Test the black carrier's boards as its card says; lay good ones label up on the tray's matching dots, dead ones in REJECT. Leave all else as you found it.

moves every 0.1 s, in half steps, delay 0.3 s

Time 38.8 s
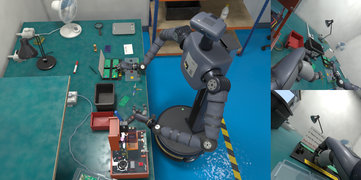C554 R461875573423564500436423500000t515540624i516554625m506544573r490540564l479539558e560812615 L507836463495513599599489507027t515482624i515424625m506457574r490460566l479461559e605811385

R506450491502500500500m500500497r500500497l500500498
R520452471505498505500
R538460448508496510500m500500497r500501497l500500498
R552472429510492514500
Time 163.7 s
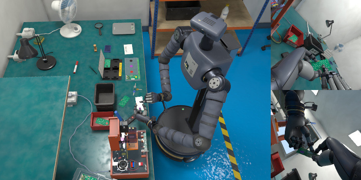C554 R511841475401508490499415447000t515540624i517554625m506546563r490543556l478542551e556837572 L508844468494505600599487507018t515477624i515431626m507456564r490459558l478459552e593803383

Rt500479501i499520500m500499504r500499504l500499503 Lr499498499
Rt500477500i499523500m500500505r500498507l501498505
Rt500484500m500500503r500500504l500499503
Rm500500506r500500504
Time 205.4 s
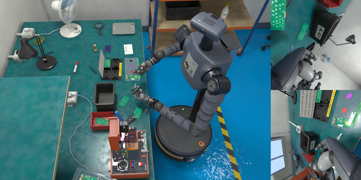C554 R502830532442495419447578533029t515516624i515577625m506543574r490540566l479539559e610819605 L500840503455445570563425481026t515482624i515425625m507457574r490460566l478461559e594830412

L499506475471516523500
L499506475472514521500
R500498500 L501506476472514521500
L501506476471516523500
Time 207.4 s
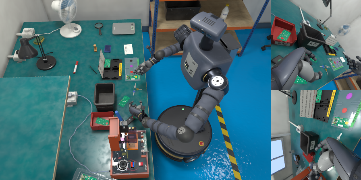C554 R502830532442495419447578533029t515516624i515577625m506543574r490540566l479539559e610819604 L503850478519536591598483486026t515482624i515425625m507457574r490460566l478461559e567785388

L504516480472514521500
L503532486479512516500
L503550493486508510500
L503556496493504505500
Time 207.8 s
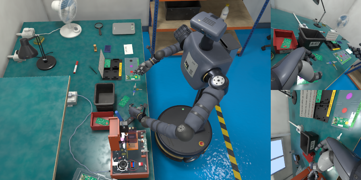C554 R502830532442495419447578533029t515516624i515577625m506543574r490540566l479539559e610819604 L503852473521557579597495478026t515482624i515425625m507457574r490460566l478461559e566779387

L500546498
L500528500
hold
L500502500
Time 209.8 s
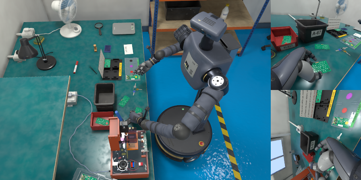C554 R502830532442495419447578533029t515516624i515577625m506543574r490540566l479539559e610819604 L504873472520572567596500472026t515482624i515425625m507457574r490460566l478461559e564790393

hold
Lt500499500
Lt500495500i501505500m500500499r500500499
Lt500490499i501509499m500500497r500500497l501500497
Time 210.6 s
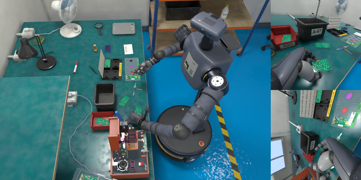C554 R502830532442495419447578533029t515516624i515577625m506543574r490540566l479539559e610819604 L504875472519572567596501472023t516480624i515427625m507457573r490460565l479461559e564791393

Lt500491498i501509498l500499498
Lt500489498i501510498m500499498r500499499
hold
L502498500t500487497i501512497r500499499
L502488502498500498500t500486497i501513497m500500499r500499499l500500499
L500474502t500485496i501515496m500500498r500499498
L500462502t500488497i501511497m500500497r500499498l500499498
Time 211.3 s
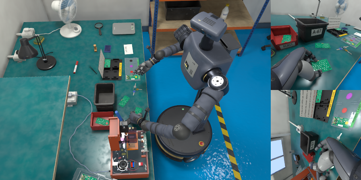C554 R502830532442495419447578533029t515516624i515577625m506543574r490540566l479539559e610819604 L504875472519572567596501472018t516476624i516430625m507456567r490459560l479460554e564791393

L500462500t500492498i501508498r500499497
L500466500m500499498l500499498
L500480500
Lm500499499
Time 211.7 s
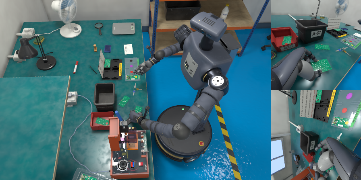C554 R502830532442495419447578533029t515516624i515577625m506543574r490540566l479539559e610819604 L504869472520572566596500472018t515476624i515430625m507456565r490458558l478459553e563785391

hold
hold
L500484500
R500502500 L500468500502500498500
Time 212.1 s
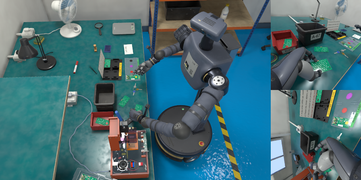C554 R502830532442495419447578533029t515516624i515577625m506543574r490540566l479539559e610819604 L504866472520572566596500472019t515477624i515430625m507455563r490457556l478458551e563783390

L499452506507496495500
L500446512514494489500
L499460518521490484500
R500500500498500500500 L498478522526486481500
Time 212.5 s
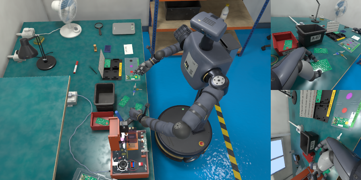C554 R502830532442495419447578533029t515516624i515577625m506543574r490540566l479539559e610819604 L504860473520570568596499473019t515477624i515430625m507455563r490457556l478458551e563778389

L497490524528484479500
L497490524528486479500e514540503
L497492524528486479500e516544503
L497492524528484479500e513538505
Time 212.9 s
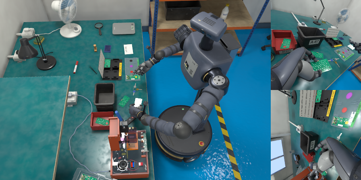C554 R502830532442495419447579532029t515516624i515577625m506543574r490540566l479539559e610819605 L504853478522554581598490481019t515477624i515430625m507455563r490457556l478458551e563780389

L499492524528484479500e511534506
L499490526528486481500
L499492526528486481500
L499492526528484479500
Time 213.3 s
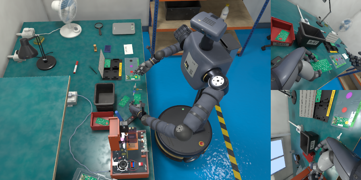C554 R502830532442495419447579532029t515516624i515577625m506543574r490540566l479539559e610819605 L503850483519533593597478488019t515477624i515430625m507455563r490457556l478458551e566788390

L499492524528484479500
L499492526528484479500
L501492527528486479500
L501492529528486481500
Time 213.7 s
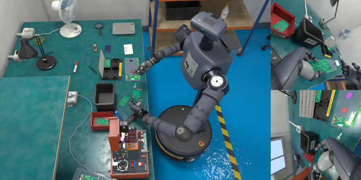C554 R502830532442495419447579532029t515516624i515577625m506543574r490540566l479539559e610819605 L503848489512510599593465492019t515477624i515430625m507455563r490457556l478458551e569796392

L501490529528484481500
L501490529527484479500
L503490529527486479500
L503492529528486479500
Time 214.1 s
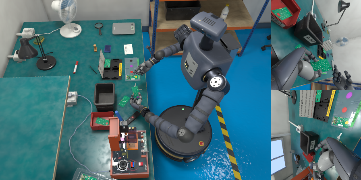C554 R502830532442495419447579532029t515516624i515577625m506543574r490540566l479539559e610819605 L502845495501488599588453494019t515477624i515430625m507455563r490457556l478458551e573805395

L503492529528484479500
L501490529528484479500
L502490531528486479500
L502490531528486481500
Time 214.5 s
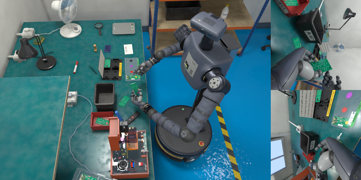C554 R502830532442495419447579532029t515516624i515577625m506543574r490540566l479539559e610819605 L502842501487470594580441492019t515477624i515430625m507455563r490457556l478458551e579815400

L502490531528484479500
L502488533528484479500
L502488533528486479500
L502488531526486481500
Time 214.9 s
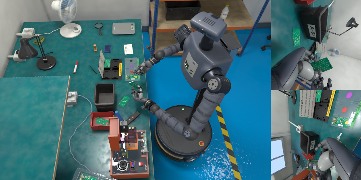C554 R502830532442495419447579532029t515516624i515577625m506543574r490540566l479539559e610819605 L501839507471454584571431487019t515477624i515430625m507455563r490457556l478458551e588826409

L502488531526484481500
L502488533528484479500
L502488531527486479500
L501488529524488482500
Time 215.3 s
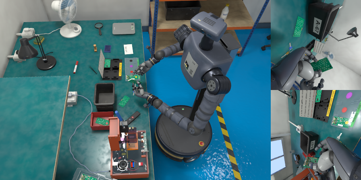C554 R502830532442495419447579532029t515516624i515577625m506543574r490540566l479539559e610819605 L501836513455444570562424480019t515477624i515430625m507455563r490457556l478458551e599836425

L502492521519490487500
L502494513512492492500
L501496506507496495500
L500498502
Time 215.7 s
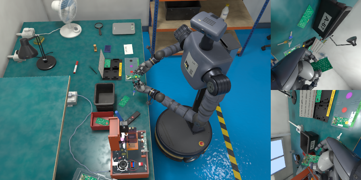C554 R502830532442495419447579532029t515516624i515577625m506543574r490540566l479539559e610819604 L501834519442440555554421471019t515477624i515430625m507455563r490457556l478458551e609841442

hold
hold
R498498491502496498500
R495498485507490497500
R494500477509486496500
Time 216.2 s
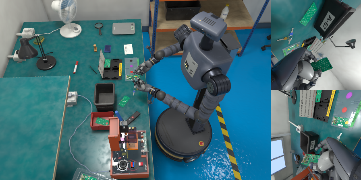C554 R502830532442495419447579532029t515516624i515577625m506543574r490540566l479539559e610819604 L501834519439440552553421470019t515477624i515430625m507455563r490457556l478458551e611842445

R495504475507486495500
R498504477505492497500
R503506484
R504504491e496504497
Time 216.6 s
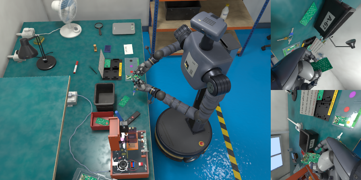C554 R501830528448500414447578532029t515516624i515577625m506543574r490540566l479539559e602819608 L501834519439440552553421470019t515477624i515430625m507455563r490457556l478458551e611842445

Re495500503
hold
hold
Rt500505500i500496500
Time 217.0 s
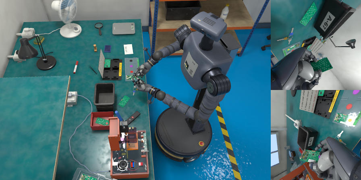C554 R501831525450501413447579532029t515516624i515577625m506543574r490540566l479539559e601820607 L501834519439440552553421470019t515477624i515430625m507455563r490457556l478458551e611842445

Rt500513500i500488500
Ri500488500
Rt500508500
Rt500505498i501493498r500500499
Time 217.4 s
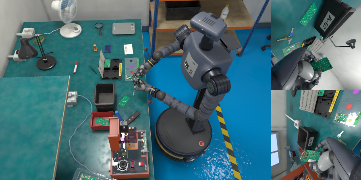C554 R501831525450501413447579532026t515518624i515575625m506543574r490540566l479539559e601820607 L501834519439440552553421470019t515476624i515430625m507455563r490457556l478458551e611842446

Rt501513496i502485495m500500497r500500497l500500498
Rt502521493i504478492l501500497
Ri503478493m500500497r500500497
Rt501518495i502481495m500500497r500500497l501501497
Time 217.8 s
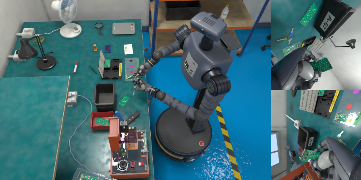C554 R501831525450501413447579532018t515524625i515570626m506543574r490540566l479539559e601820607 L501834519439440552553421470019t516477624i515430625m507455563r490457556l478458551e611842445

Rt501520494i502479493m501500497r500500497
Rt500513497i501486497m501500497r500500497l500500498 L500500500498500500500
Rt500511497i501488497m500500497r500500497l500500498 L500500500
Rm500500497l500500498
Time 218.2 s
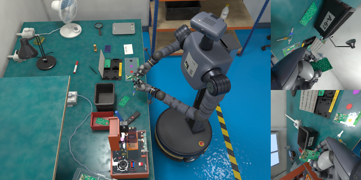C554 R501831525450501413447579532018t516524624i515570626m506543570r490540562l479540556e601820607 L501834519440440552553421470019t516477624i515430625m507455563r490457556l478458551e611842445

Rm500500497r500501497l500501498
Rm500500497l500501498 Lt500495499i501505499m500501502r499500502l500501501
Lt500501500i501499500m500502507r500503503l501503503
Rt500511498m500501499r499501499l500501499 Lt499505501i500494501m500500508r500503507l501502507
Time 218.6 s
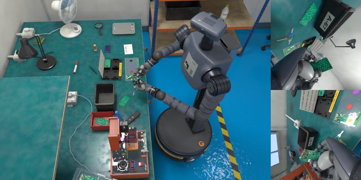C554 R501831525450501413447579532018t516524624i515570626m507543565r490540558l479540553e601820607 L501834519439440552553421470019t516477624i515430625m507455563r490457556l478458551e611842446

Lt499506501m500500506r500501507
Lt499506500m500500505r500500505l500500504
Rm500501499r500502499 Lt499505500r500500503l500500502
hold
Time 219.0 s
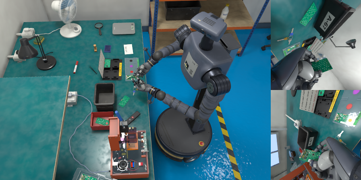C554 R501831525450501413447579532019t515523624i515569625m507544563r490542556l478541551e601820607 L501834519439440552553420470024t515480625i515426625m507456571r490460563l479461557e611842446

Lr500500501
Lt500499500
Lt500498500
hold
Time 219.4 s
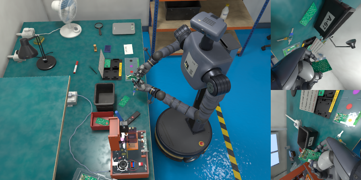C554 R501831525450501413447579532019t515523624i515569625m507545562r490543556l478542551e601820607 L501834519439440552553421470028t515483625i515424626m507456574r490460566l479461559e611842446

hold
L501506486
R500498502 L502512470
R500494512 L503516452495502503500
R499490526502500500500 L503518440490504508500
R497496548509504498500 L503514440481506515500
R494508564517508495500 L502506445473506521500
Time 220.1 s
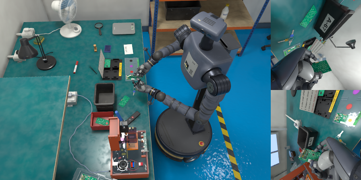C554 R501831526450501413447579532019t515523624i515569625m507545562r490543556l478542551e601819608 L501835515440440553553420471027t515483625i515424626m507456574r490460566l479461559e610841438

R495522568527510495500 L501498451471508523500
R495534566534512494500e510484510 L502496456471508523500
R494538564536514495500t501513497i502488497e507494503 L502498456471508523500
R494540564534516492500t501515496i502485496e507500497 L502498456471508523500
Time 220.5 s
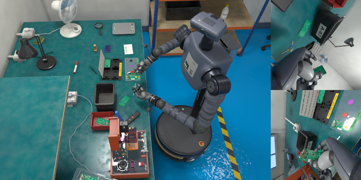C554 R500832537447510416450576541019t515523624i515569625m507545562r490543556l478542551e603813614 L502838503449443564561424480027t515483625i515424626m507456574r490460566l479461559e603835418

R494540564534516492500t501513497i502487497e505504495 L502496456471508523500
R494540564536516493500t501515496i502485496e501506494 L502496458471508523500
R492540562536514493500t501513497i502487497 L504498458469508523500
R493540560536514493500t501515496i502485496 L502496456469508523500
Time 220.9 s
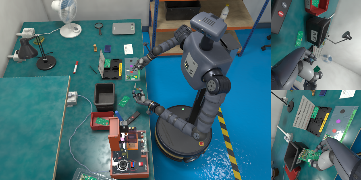C554 R499841551440533427459565563019t515524624i515569625m507545562r490543556l478542551e604812615 L503837494462450578573432492027t515483625i515424626m507456574r490460566l479461559e598827404

R493540560536514495500t500511497i501489497 L502496458471508523500
R492542562536516495500t501514497i502486497e492514490 L502496458471508523500
R492542562534516492500t500512497i501488497 L504496458471508523500e495460464
R493540560534514492500t501515497i502485496 L504494458471508523500e497460465
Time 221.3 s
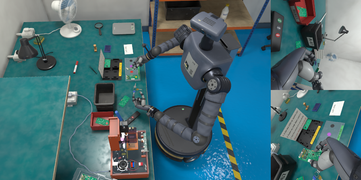C554 R497850565436554445469548582019t515524624i516570625m507545562r490543556l478542551e604814613 L504837486474464590583444501027t515483625i515424626m507456574r490460566l479461559e595817394

R493542560536514493500t501513497i501487496 L504496460471508523500e496460467
R493542560536514493500i501488497 L504494458469508523500e496458469
R493540556534514494500t501515496i502485496 L504494458469508523500e499460471
R492538551532514494500t501513497i502487497 L504494460471508523500
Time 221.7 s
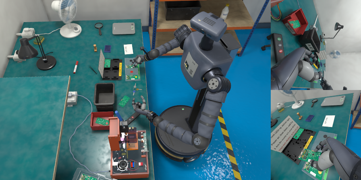C554 R496860579434568467480526594019t515523624i516569626m507545562r490543556l478542551e600817611 L505837477485481597592460507027t515483625i515424626m507456574r490460566l479461559e594809386

R494528540523510494500 L505496462473508521500
R497518526515506497500t501511497i501489497 L504496466474508519500
R500508512 L503496474481506515500
R499502504502502500500 L501496482488504510500
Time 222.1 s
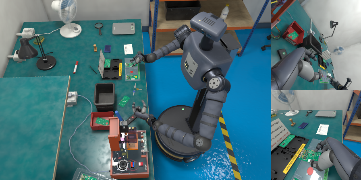C554 R494869592436576492491503600019t515523624i516569625m507545562r490543556l478542551e597821608 L506837468492501600597478508027t515483625i515424626m507456574r490460566l479461559e594801381

Rt500511498
hold
L500500500500500500500
hold
